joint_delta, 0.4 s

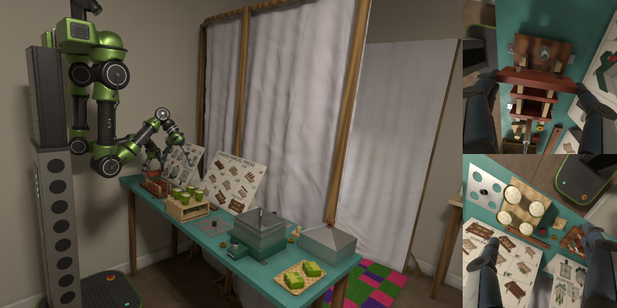R joints -7 -11 142 -37 -104 -135, 380 -250 1073, 5 -1 -100, -57 82 -4, 126, tips 0 -75 146, 12 74 147, -12 74 147. L joints -17 -11 114 -15 -66 -157, 441 136 907, -1 0 -100, 100 8 -1, 119, tips 0 65 147, 12 -68 147, -12 -74 147. Torso joints 727. Base. Camera -298 -1408 1436, 65 72 -23, 75 -66 6

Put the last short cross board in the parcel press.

R500500499500500500500t500501500i500500500m500500499 L501499493499509502485t500490502i500515503m500501500 B500500500
